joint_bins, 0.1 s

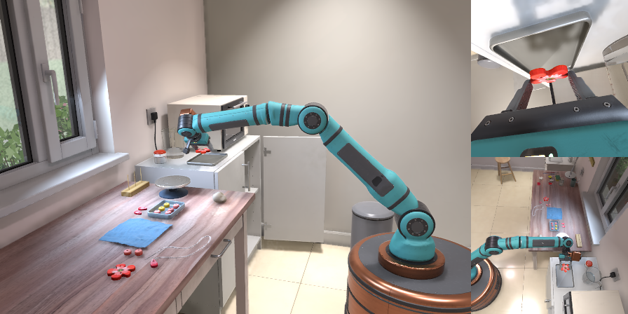R joints 39 40 58 -49 89 101, 695 -732 124, -54 -53 -65, 70 -71 0, 71. Camera 1383 1060 595, -42 -87 -26, -90 44 -3

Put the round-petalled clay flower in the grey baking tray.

128 128 128 128 128 128 157
